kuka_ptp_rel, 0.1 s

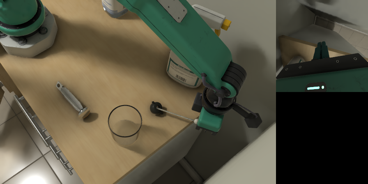R joints -21 49 74 55 -10, 543 207 33, 2 1 -100, 51 -86 0, 3. Camera 641 -111 743, -34 30 -89, 62 78 3

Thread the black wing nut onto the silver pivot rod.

PTP_REL {A1 -0.23, A2 0.52, A3 -0.81, A4 0.26, A5 -0.12}
GRIP(0.0)
